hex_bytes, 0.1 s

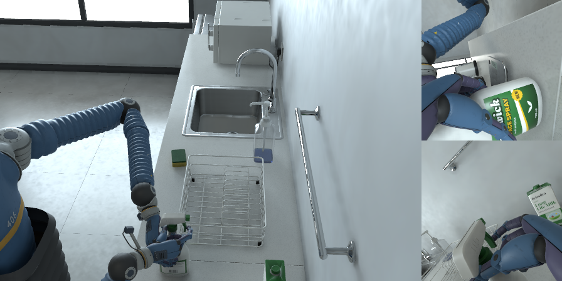R -115 1099 1070, 20 21 96, 98 -3 -20, 50, tips 15 -6 141, 15 83 142, 6 34 81, -9 32 71. L -122 1230 1067, 72 65 -24, 32 0 95, 59, tips 15 -2 145, 23 -78 142, 6 -75 142, -11 -73 138. Camera 1309, 0 58 82, 100 0 0

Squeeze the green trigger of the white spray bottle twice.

800800800800800800EEB80C8D880C81A73D7C08008007E68008007E68008008008008008009F4800800800800800800800800800800800800
